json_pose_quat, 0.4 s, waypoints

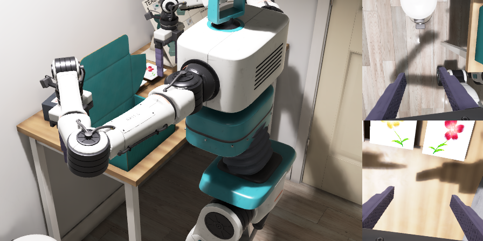R 463 -304 113, 0 1 -100, -3 -100 -1, 108. L 321 362 198, 0 1 -100, 11 -99 -1, 64. Base. Camera -549 1179 1106, 45 -69 -57, -84 -54 0
{"right": {"position": [0.463, -0.304, 0.113], "rotation": [0.005, -1.000, 0.015, 0.001], "gripper": 0.108}, "left": {"position": [0.321, 0.362, 0.198], "rotation": [0.003, -0.998, -0.055, -0.001], "gripper": 0.064}, "base": [0.000, 0.000, 0.000]}

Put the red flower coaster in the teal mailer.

{"right": {"position": [0.583, -0.346, 0.070], "rotation": [0.000, -0.999, 0.034, 0.000]}, "left": {"rotation": [0.004, -0.998, -0.055, 0.000]}}
